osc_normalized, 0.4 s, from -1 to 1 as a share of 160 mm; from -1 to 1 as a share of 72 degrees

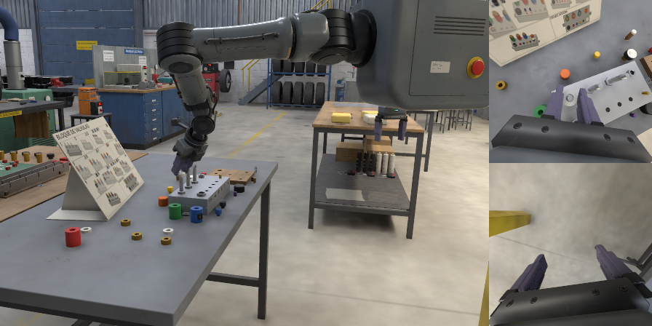R 518 -289 205, 0 0 -100, 0 100 0, 94. L 472 526 137, 48 28 -83, 50 -87 0, 28. Base. Camera -891 730 485, 93 -29 -23, -29 -96 2

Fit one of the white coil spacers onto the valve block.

[0.000, 0.000, 0.000, 0.000, 0.000, 0.000, -1.00, -0.002, 0.001, -0.230, 0.000, 0.000, 0.000, 0.52, 0.000, 0.000, 0.000]
